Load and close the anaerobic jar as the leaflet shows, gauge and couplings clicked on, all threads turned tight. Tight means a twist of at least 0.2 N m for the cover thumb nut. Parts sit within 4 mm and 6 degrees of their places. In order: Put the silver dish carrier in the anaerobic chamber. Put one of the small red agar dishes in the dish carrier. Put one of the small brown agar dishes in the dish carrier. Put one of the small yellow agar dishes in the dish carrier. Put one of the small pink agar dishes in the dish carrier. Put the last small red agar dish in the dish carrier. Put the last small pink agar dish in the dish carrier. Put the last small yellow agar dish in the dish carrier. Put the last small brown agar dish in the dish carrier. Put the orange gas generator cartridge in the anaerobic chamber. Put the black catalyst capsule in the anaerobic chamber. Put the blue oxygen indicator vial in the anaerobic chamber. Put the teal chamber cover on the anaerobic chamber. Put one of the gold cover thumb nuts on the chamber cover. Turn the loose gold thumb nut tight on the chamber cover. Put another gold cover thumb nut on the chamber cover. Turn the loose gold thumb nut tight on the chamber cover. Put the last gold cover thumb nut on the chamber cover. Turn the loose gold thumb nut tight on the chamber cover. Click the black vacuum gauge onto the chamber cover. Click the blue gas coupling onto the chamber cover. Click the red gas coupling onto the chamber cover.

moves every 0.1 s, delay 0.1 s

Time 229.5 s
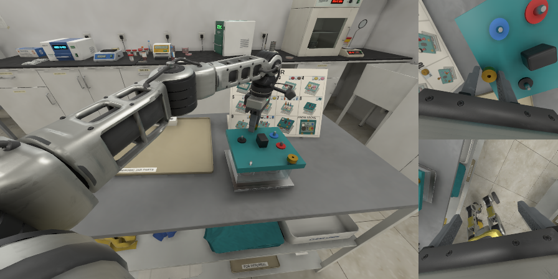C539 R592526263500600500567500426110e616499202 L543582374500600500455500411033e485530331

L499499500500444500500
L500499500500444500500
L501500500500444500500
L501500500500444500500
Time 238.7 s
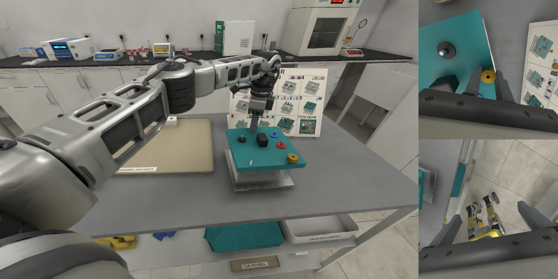C539 R592525263500600500567500426110e616499202 L543582374500600500539500592026e484528332

L499500502501556500500
L499500502501556500500
L499500502501556500500
L499500502501556500500
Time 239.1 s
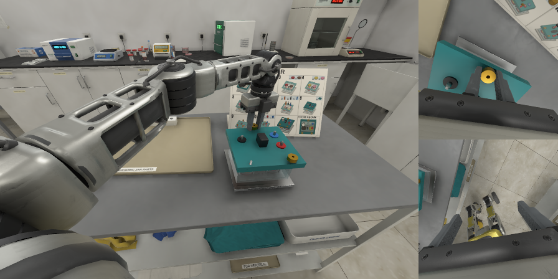C539 R592525263500600500567500426110e616499202 L543582374500600499595500533026e484529332

L499500502500556500500
L499500502500556500500
L499500502501556500500
L499500502501556500500
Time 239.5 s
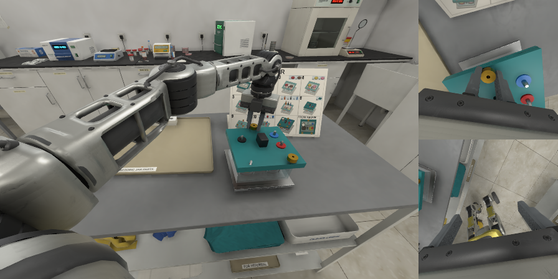C539 R592525263500600500567500426110e616499202 L543582374500600499587500451026e485529331

L499500502500556500500
L499500502500556500500
L499500502500556500500
L499500502500556500500
